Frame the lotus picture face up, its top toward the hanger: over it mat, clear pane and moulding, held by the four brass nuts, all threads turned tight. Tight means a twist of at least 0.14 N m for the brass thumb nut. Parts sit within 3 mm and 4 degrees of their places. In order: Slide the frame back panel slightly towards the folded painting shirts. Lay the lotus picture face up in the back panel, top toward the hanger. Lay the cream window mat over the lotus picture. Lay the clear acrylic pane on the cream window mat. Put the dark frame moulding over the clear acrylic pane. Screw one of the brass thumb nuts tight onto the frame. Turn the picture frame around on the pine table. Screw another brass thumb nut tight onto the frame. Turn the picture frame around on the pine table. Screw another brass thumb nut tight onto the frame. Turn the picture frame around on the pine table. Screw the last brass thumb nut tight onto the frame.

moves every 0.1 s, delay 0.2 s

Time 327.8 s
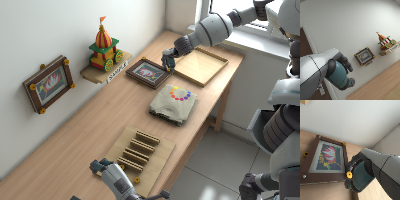C545 R526766584502600501453500588036t521529653i534586654m509587655e643668583 L459718381445564553547577456024t521465653i530420655m506420655e568664258

R499499501498463501500
R500500501498467501500
R499499502499473502500e502486501
R500503502500485505500
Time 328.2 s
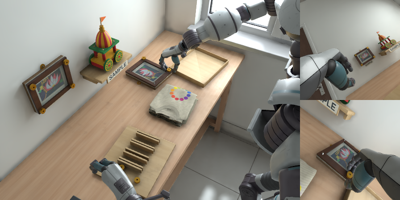C545 R526766584501600501407501537036t521529653i534586654m509587655e653662583 L459718381445564553547577456024t521465653i530420655m506420655e567664258

R501505502500495507500
R502505500
hold
hold
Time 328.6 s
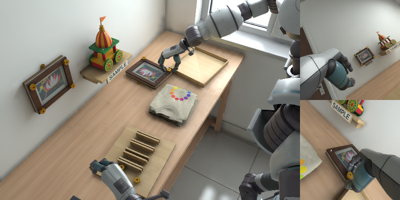C545 R526767584496600502402495518036t521529653i534586654m509586654e655661583 L459718381445564553547576456024t521465653i530420655m506420655e567663258

hold
R500500500t500501500i500499500m500498500
R500498500t500505500i500496500m500495500
R500498500500501500500t500508501i500492501m500491500
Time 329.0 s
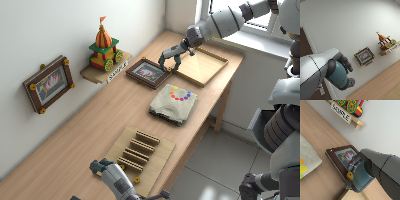C545 R526767584494600501402494518036t521529653i534586654m509586654e656661583 L459718381445564553547576456024t521465653i530420655m506420655e567663258

R500498500t500510500i500490500m500489500
R500499500500502500500t500510500i500493500m500495500
R500500500500503500500t500504500i500495500
R500500499500509500500t501504498i499497499m500497498
